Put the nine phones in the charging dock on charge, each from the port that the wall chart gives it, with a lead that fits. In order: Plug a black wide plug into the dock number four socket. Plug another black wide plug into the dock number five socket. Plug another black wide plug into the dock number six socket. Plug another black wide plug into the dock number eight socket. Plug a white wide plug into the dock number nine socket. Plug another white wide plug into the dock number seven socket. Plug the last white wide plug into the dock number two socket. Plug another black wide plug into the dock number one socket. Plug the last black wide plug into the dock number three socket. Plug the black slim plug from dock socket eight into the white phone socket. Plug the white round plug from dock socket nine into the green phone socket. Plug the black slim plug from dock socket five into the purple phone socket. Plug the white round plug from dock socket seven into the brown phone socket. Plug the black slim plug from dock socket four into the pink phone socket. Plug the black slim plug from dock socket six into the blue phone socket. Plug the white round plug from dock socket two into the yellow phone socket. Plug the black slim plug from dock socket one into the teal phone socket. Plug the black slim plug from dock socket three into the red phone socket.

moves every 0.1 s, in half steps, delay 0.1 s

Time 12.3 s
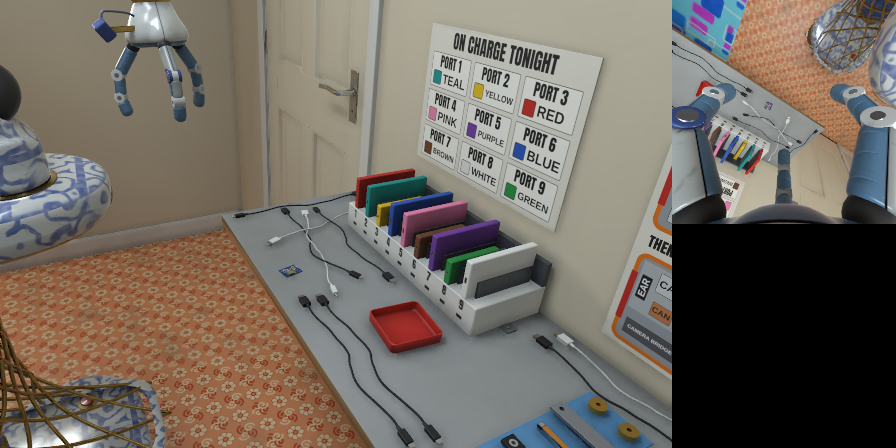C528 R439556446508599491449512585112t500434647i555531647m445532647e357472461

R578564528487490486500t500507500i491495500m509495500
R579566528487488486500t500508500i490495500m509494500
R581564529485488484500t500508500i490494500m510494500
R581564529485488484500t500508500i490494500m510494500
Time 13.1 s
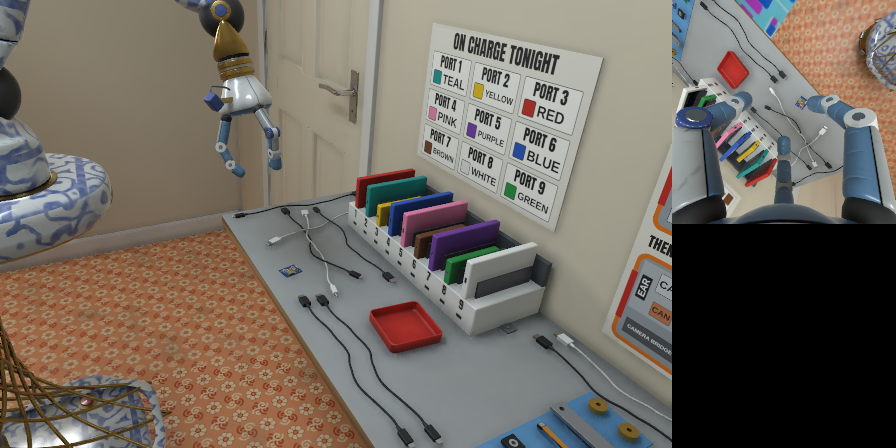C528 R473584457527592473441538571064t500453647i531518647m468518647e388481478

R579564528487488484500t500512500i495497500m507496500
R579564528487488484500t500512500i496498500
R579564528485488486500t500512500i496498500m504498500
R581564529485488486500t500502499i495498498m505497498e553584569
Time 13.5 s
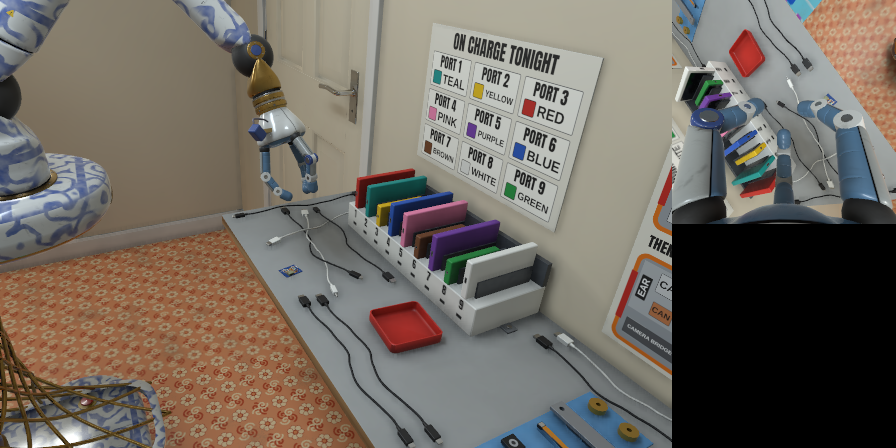C528 R490598463538587467440550562040t500468647i522513647m478513647e403493489

R581564529485488484500t500511496i482490492m518489492e549590566
R579564528485488484500t500504500i499500500m501500500e545596559
R579566528485488486500t500502501
R578566528487488486500i505503503m495503503
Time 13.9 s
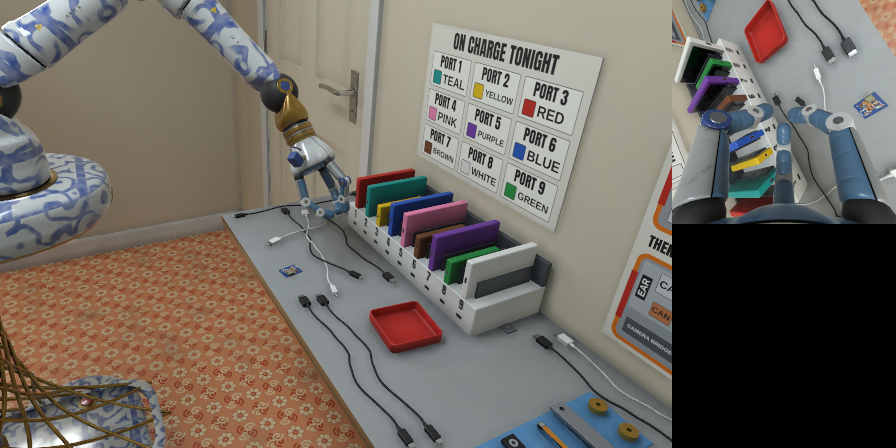C528 R507611469548579462440561552015t500479644i511507643m489506643e414512502

R569562522489490487500t500500501i504502502m496502502
R557558512490492489500
R541550502
R527542492t500501500
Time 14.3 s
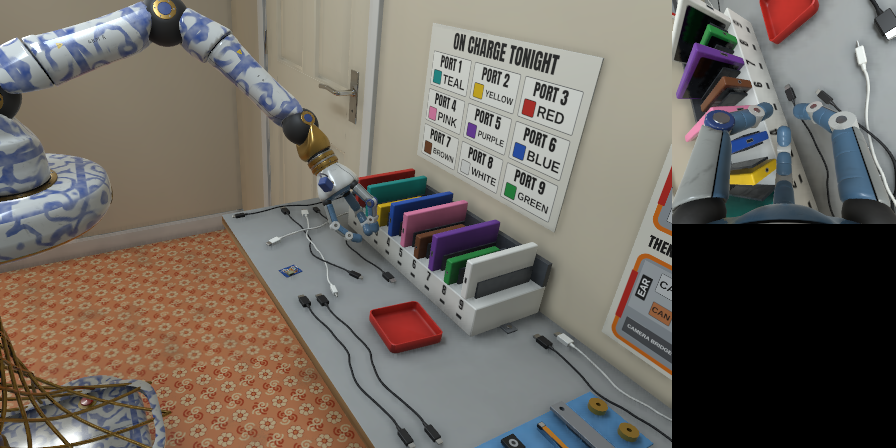C528 R522625473556572459442569542027t500477647i518511647m482510647e421532507

R512524493
hold
hold
hold
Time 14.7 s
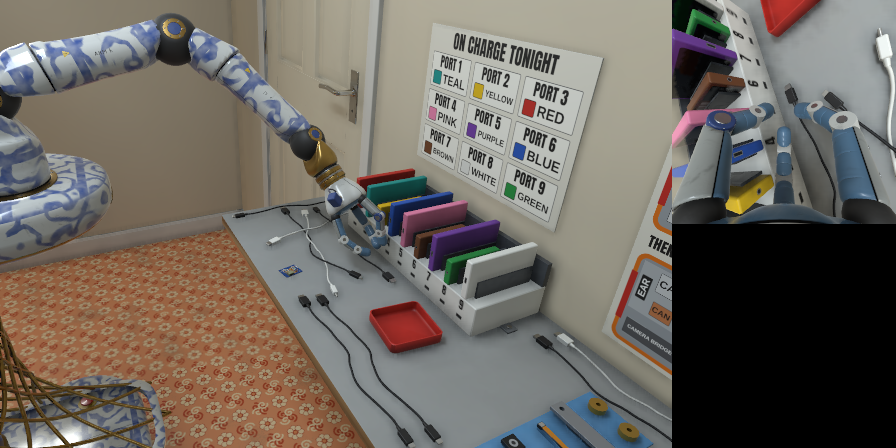C528 R525631472557571459442570542027t500478647i519511647m481511647e424539506

R500500498
hold
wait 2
R506506493500502500500
R514512487500504500500
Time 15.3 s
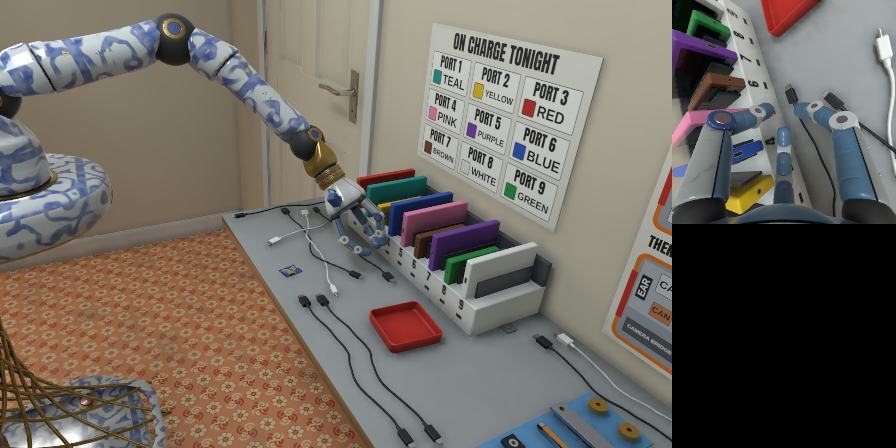C528 R525630472557571459442570541027t500478647i519511647m481511647e424539506

R524520479500506500500
R529526476502508499500
R529528476502508499500
R526526480500506500500
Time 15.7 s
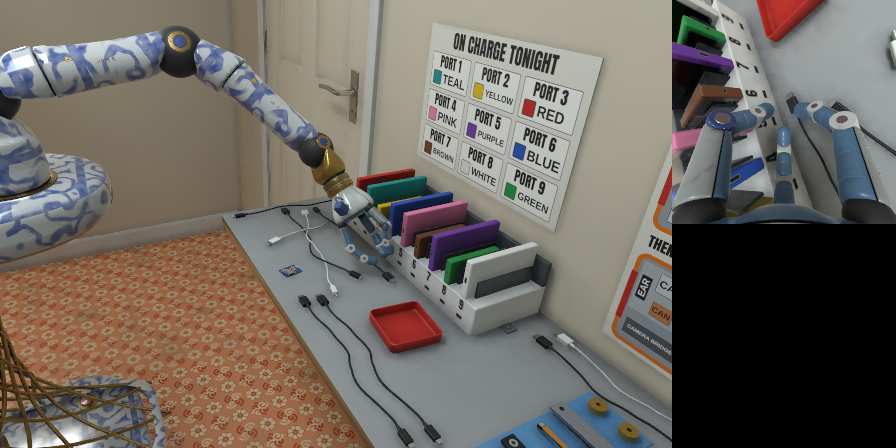C528 R530635468555571456444570544027t500478647i519511647m481511647e427545502

R516522485
R508520492
R502518499500500498500
R500518500
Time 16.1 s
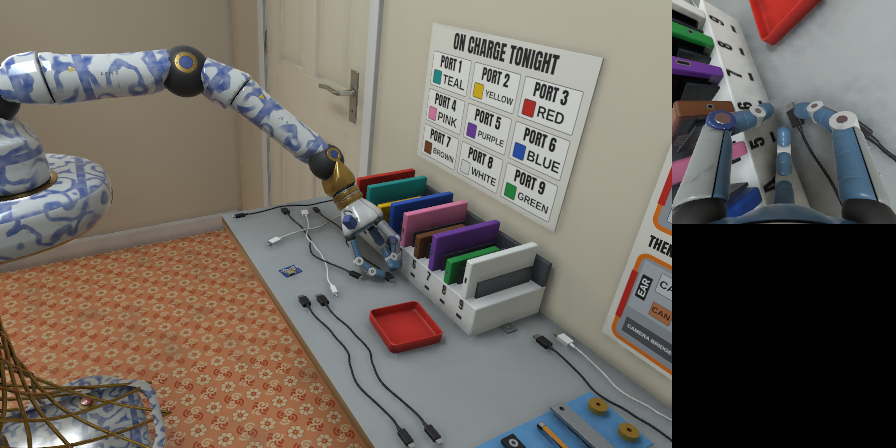C528 R533640465554571455446570546027t500478647i519511647m481511647e431552497

R500512500
hold
hold
Rt500503500i497500500m503500500
Rt500505500i496499500m504499500
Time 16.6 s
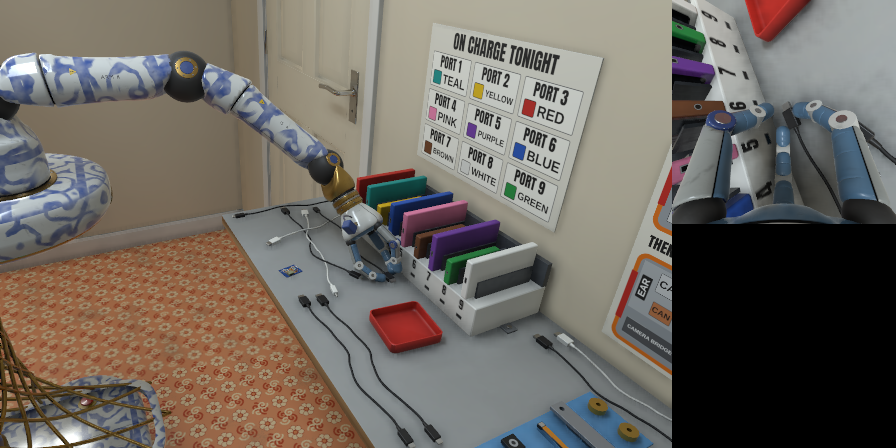C528 R533642465554571455446571546026t500478647i519509646m482509646e431554497

Rt500505500i496499500m504499500
Rt500505500i496499500m504499500
Rt500505500i500502500m500501500
Rt500505500
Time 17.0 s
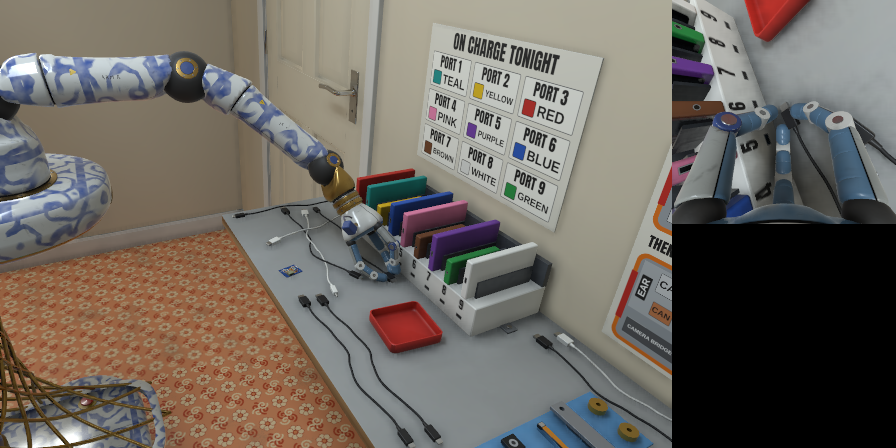C528 R534642465554571455446570546018t500484647i516508647m485508647e431554497

Rt500505500
Rt500505500
Rt500505500
Rt500505500
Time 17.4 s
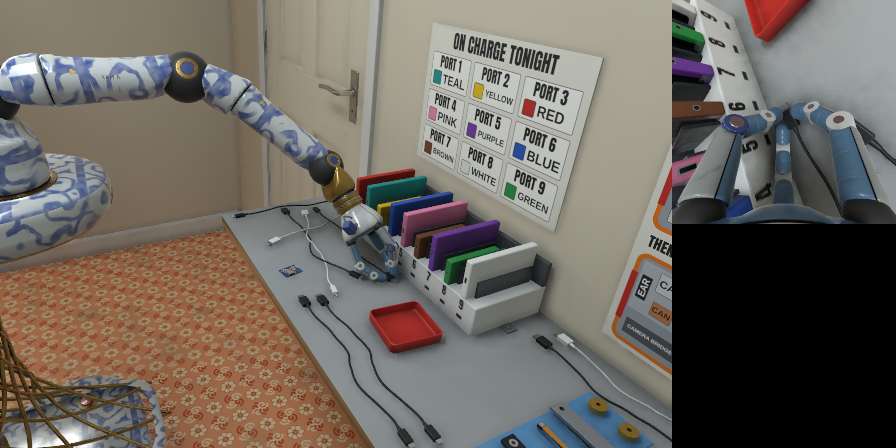C528 R534642465554571455446570546014t500490647i516508646m484508646e431554497

Rt500501499i498500499m503500499
Rt500503497i494498497m507497497
Rt500504496i491496496m509496496
Rt500504498
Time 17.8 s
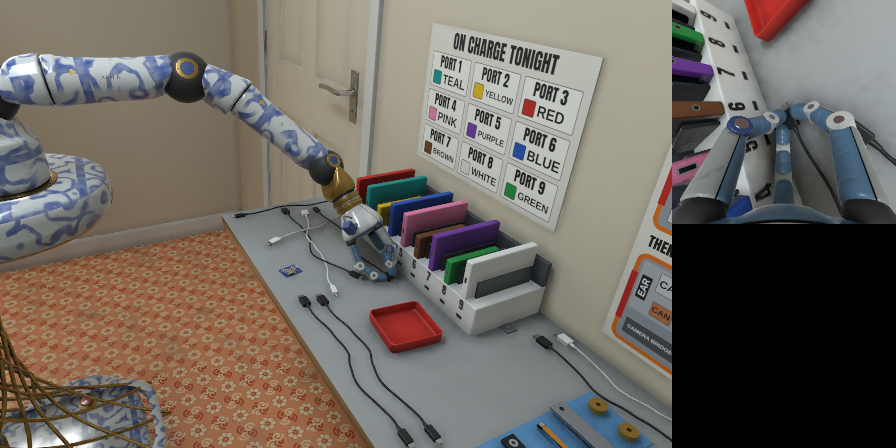C528 R534642465554571455446570546010t500495645i516508646m485507646e431554497

hold
hold
hold
R500500500m508498497
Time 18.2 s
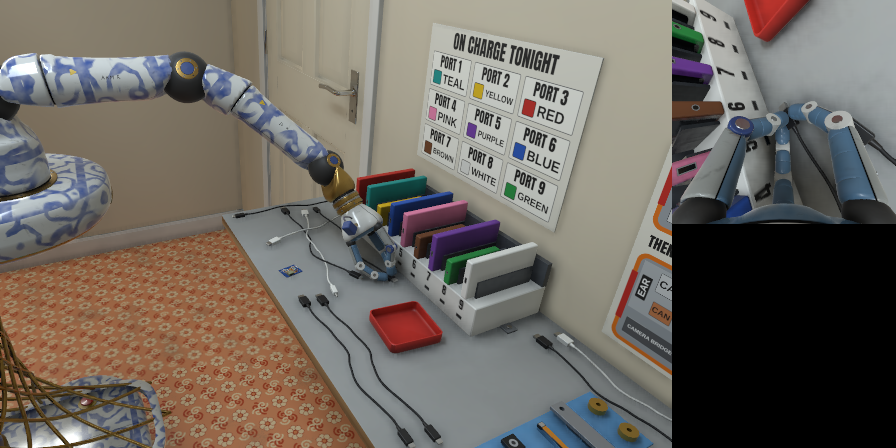C528 R534642465554571455446570546006t500498644i515506645m486506645e431554497

Ri492499497
R500502500
R500502500
R500502500
R500504500
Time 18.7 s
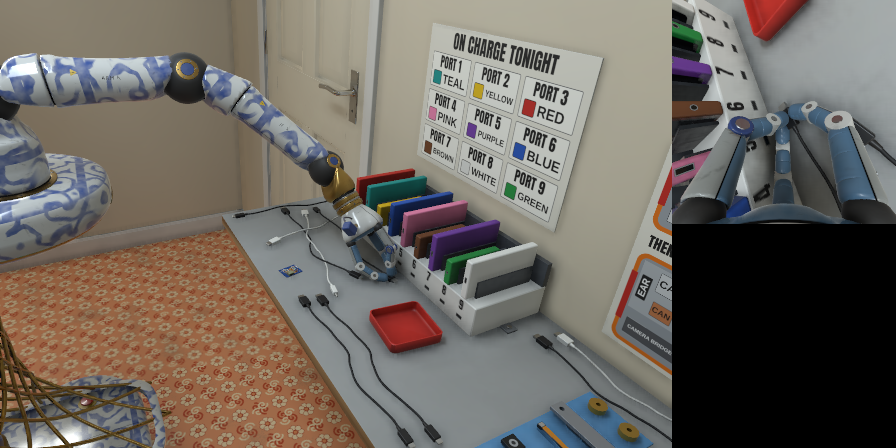C528 R534643465554571455446570546006t500498644i515506645m486506645e431555497

Rt500501499m507498497
R500504500
hold
Rm507499497
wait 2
R500498500
R500490500i492500497
R500480500
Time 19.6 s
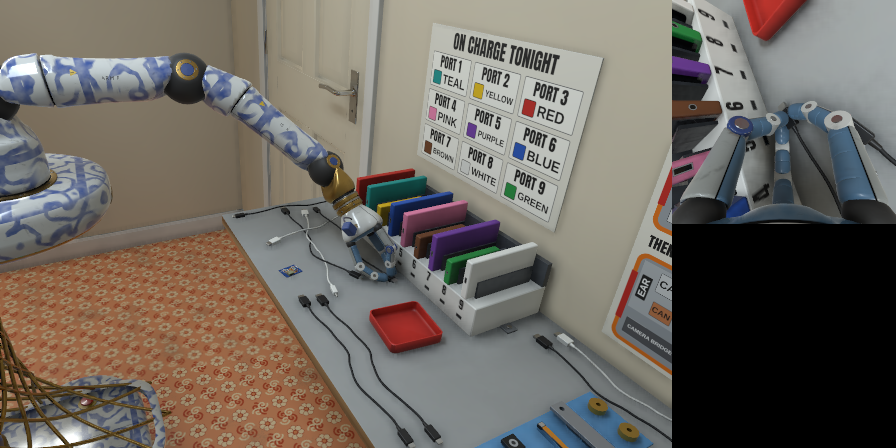C528 R533643465554571455446570546006t500497644i515505645m486505645e431555497

R500474500
R500472500
R500470500
R500466500
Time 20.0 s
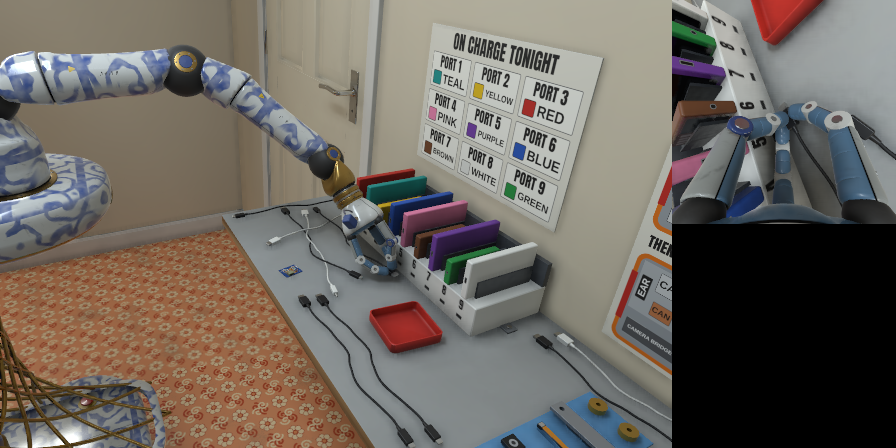C528 R534638465554571455446571546006t500497643i515506645m486506645e430551497

R498470500
R500480500
hold
hold
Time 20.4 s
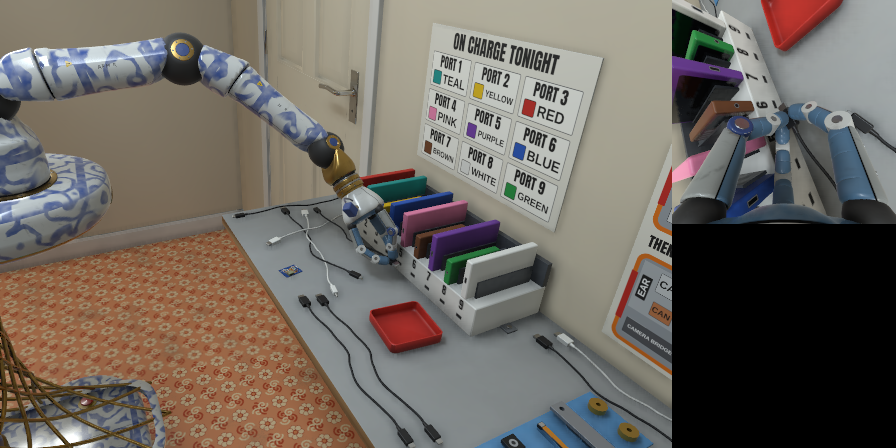C528 R533632465554571455446570546006t500497643i515506645m486506645e430546498

hold
R493486504500504500500i491500497
R485472511500506500500
R480460515500508500500
